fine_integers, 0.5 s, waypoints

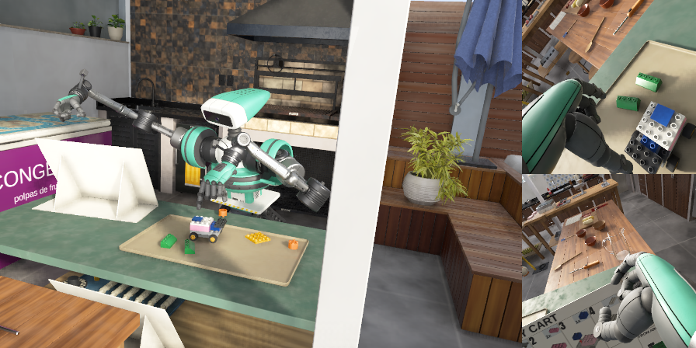R 580 -421 339, 20 80 -57, 97 -25 -1, 22, tips 16 21 106, 17 73 107, 6 44 74, -10 40 66, -22 39 59. L 537 233 142, 0 -1 -100, -99 11 0, 71, tips 15 12 123, 15 -105 124, 6 -43 76, -10 -40 66, -21 -39 60. Base. Camera 1514 989 568, -83 -49 -25, -52 85 7
58025,-42108,33899,-18736,-14444,-9703,2231,1644,2106,10633,1674,7322,10720,643,4351,7417,-988,4043,6587,-2166,3914,5948,53655,23280,14193,20896,-23413,124,7063,1463,1152,12280,1512,-10518,12358,612,-4305,7575,-1010,-4003,6577,-2126,-3894,5959,0,0,0

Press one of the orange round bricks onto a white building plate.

58025,-42111,33897,-18736,-14443,-9703,2278,1639,2092,10631,1676,7326,10716,641,4351,7426,-992,4043,6597,-2149,3914,5891,47846,20322,12085,16726,-24564,1719,3590,1510,-1199,12464,1517,-7848,12536,621,-4379,7449,-1016,-4001,6585,-2098,-3898,5967,0,-11,-4
